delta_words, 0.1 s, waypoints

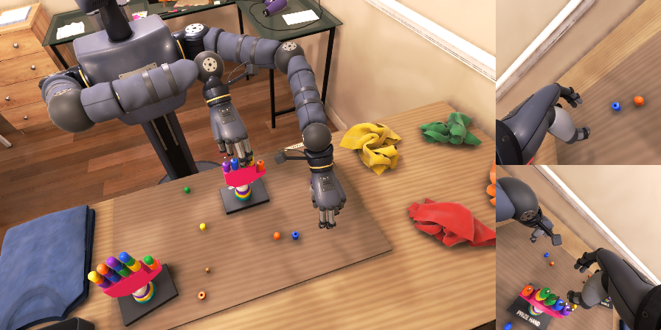R -75 536 480, 0 100 -6, 37 -5 -93, 47, tips 15 16 124, 24 78 126, 6 78 125, -10 41 61, -22 40 55. L 130 703 381, 1 100 -5, -20 5 98, 49, tips 15 -15 124, 24 -79 126, 6 -79 125, -10 -41 65, -22 -40 59. Base. Camera 811, -8 77 63, 99 10 0

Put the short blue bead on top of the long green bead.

R left 12 down 4 near 28 tipaway 0 open 1t500499500i500500500m500501500r500500501l501499505 L left 8 down 1 near 3 ccw 1 close 1t500500501i500501500m500500500r500500500l500500500 B500500500
